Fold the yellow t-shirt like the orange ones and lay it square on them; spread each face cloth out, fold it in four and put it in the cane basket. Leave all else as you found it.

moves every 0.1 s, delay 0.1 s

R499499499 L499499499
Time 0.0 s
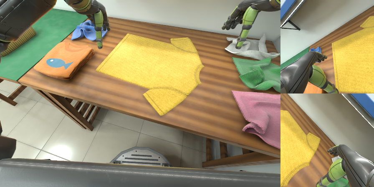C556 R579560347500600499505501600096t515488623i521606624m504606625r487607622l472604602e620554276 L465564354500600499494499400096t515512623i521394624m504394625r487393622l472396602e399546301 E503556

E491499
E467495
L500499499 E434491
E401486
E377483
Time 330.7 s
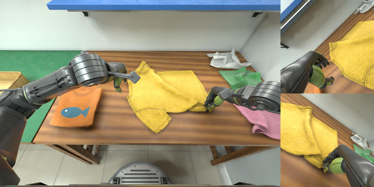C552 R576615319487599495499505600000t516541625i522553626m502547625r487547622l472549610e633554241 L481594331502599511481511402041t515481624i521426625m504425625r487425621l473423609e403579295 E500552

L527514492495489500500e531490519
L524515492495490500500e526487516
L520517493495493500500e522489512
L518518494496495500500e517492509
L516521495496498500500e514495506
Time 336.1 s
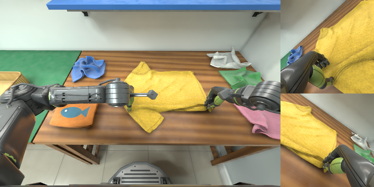C552 R576615319487599495499505600000t516541625i522553626m502547625r487547622l472549610e633554241 L488617324500600496499496400041t515481624i521425625m504425625r487425621l473423609e410577300 E500552

L498484498
L498487498
L499490498
L499493499
hold
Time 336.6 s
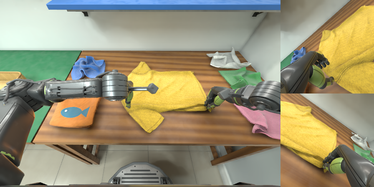C552 R576615319487599495499505600000t516541625i522553626m502547625r487547622l472549610e633554241 L487610323500600496499496400041t515481624i521425625m504425625r487425621l473423609e411574301 E500552

hold
hold
R499499500
R499499502 B498500500
R499499505 B495500500
R498498507 B492499500
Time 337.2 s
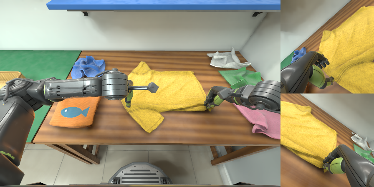C552 R576615320487599494499506600000t516541625i522553626m502547625r487547622l472549610e633554241 L487609323500600495499495400041t515481624i521425625m504425625r487425621l473423609e411573301 E500552

R498498508 B490499499
R498498510 B488499499
R498498513 B487499499
R497498514 B486498500
R498499514 B485498500
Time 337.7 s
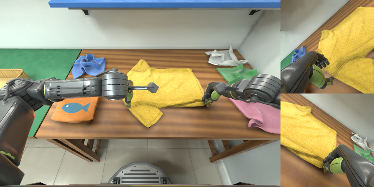C552 R575615326487599494499505600000t516541625i522553626m502547625r487547622l472549610e632556247 L487609323500600496499496400041t515481624i521425625m504425625r487425621l473423609e411574302 E500552

R498499514 B485499500
R497499514 B485499499
R497499514 L499499499 B486499499
R497499512 B487499499
R498498510 B489499500
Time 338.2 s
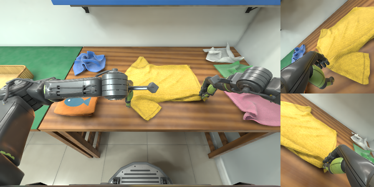C552 R574615335487599494499505600000t516541625i522553626m502547625r487547622l472549610e630558255 L487609323500600496499496400041t515481624i521425625m504425625r487425621l473423609e411574302 E500552

R498498508 B491499500
R499499506 B494499500
R499499504 B496500499
hold
hold
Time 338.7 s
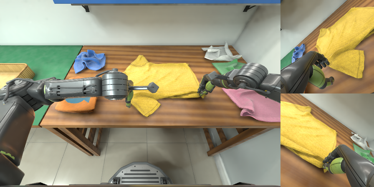C552 R573615338487599494499505600000t516541625i522553626m502547625r487547622l472549610e629559257 L487609323500600496499496400041t515481624i521425625m504425625r487425621l473423609e411574302 E500552

hold
hold
hold
R499498497 L504500497i500501500r500503500l500503500
R499498496500500499500 L510500495t501490498i500505499m500503499
